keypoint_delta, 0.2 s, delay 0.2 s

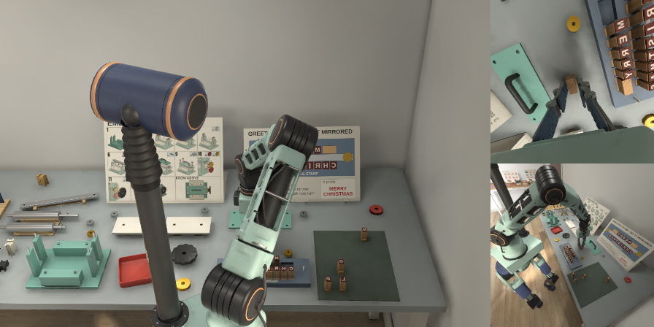R -25 1174 1273, 0 100 0, -16 0 -99, 26. Base. Camera 2015, -2 58 82, 100 4 0

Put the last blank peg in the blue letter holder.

R500503500500499500500499500 B500500500
